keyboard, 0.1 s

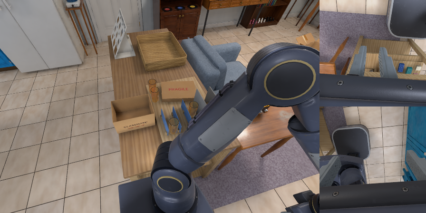R 464 235 -286, 0 100 0, 25 0 -97, 110. L 396 567 32, 1 100 0, -97 1 -24, 20. Base. Head 76 52. Camera 829, 0 78 62, 100 0 0

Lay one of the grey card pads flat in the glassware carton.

L> a1 w5
